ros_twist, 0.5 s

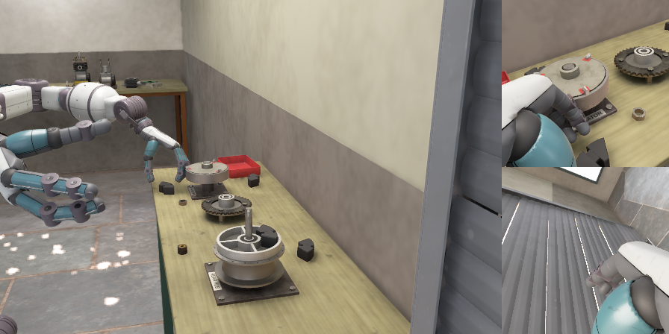R 617 -520 358, 99 -3 11, 1 -91 -41, 119, tips 21 -14 152, 30 130 154, 6 130 155. L 637 344 50, -3 -39 -92, -100 7 0, 65, tips 22 -15 153, 30 -100 155, 6 -101 154. Base. Camera 765 -1168 541, 9 95 -30, 100 -10 -1

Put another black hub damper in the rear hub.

right_twist: {linear: {x: 0.000, y: 0.000, z: 0.000}, angular: {x: 0.00, y: 0.00, z: 0.00}}
right_gripper: {position: 0.119}
right_thumb: {thumb_x: 0.000, thumb_y: 0.000, thumb_z: 0.000}
right_index: {index_x: 0.000, index_y: 0.000, index_z: 0.000}
right_middle: {middle_x: 0.000, middle_y: 0.000, middle_z: 0.000}
left_twist: {linear: {x: 0.000, y: 0.001, z: -0.040}, angular: {x: 0.01, y: 0.00, z: 0.00}}
left_gripper: {position: 0.065}
left_thumb: {thumb_x: 0.000, thumb_y: 0.000, thumb_z: 0.000}
left_index: {index_x: 0.000, index_y: 0.000, index_z: 0.000}
left_middle: {middle_x: 0.000, middle_y: 0.000, middle_z: 0.000}
cmd_vel: {linear: {x: 0.000, y: 0.000}, angular: {z: 0.000}}
